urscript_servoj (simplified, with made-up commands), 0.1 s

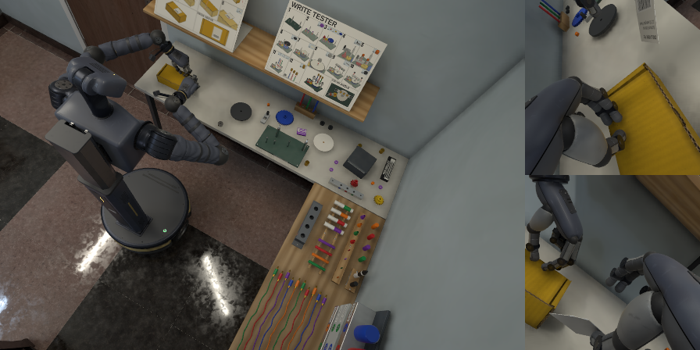R joints 35 32 -55 137 -11 -88 57, 494 -88 933, 55 2 -84, 83 8 55, 61, tips 15 4 123, 24 80 125, 6 80 126, -10 40 66, -21 39 59. L joints 68 25 -66 76 91 -66 -47, 595 34 867, 10 -3 -99, -5 100 -4, 12, tips 18 -37 121, 23 -62 123, 6 -66 124, -10 -40 64, -22 -39 57. Torso joints 628. Base. Camera -409 -750 2324, 42 9 -90, 44 -89 12
right: servoj([0.6044, 0.5594, -0.9590, 2.3863, -0.1932, -1.5433, 0.9862])
right: rq_move(94)
right: set_thumb([0.015, 0.004, 0.123])
right: set_index([0.024, 0.080, 0.125])
right: set_middle([0.006, 0.080, 0.126])
right: set_ring([-0.010, 0.040, 0.066])
right: set_little([-0.021, 0.039, 0.059])
left: servoj([1.1850, 0.4402, -1.1482, 1.3255, 1.5819, -1.1581, -0.8256])
left: rq_move(222)
left: set_thumb([0.018, -0.037, 0.121])
left: set_index([0.023, -0.062, 0.123])
left: set_middle([0.006, -0.066, 0.124])
left: set_ring([-0.010, -0.040, 0.064])
left: set_little([-0.022, -0.039, 0.057])
set_torso([0.628])
set_base([0.000, 0.000, 0.0000])

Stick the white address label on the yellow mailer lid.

right: servoj([0.6828, 0.6785, -0.7557, 2.3813, 0.2658, -1.5958, 0.8932])
right: rq_move(108)
right: set_thumb([0.015, 0.010, 0.124])
left: servoj([1.1693, 0.4342, -1.1567, 1.3011, 1.5767, -1.1511, -0.8494])
left: rq_move(182)
left: set_thumb([0.015, -0.026, 0.124])
left: set_index([0.024, -0.068, 0.125])
left: set_middle([0.006, -0.068, 0.125])
left: set_little([-0.021, -0.039, 0.058])
set_torso([0.627])
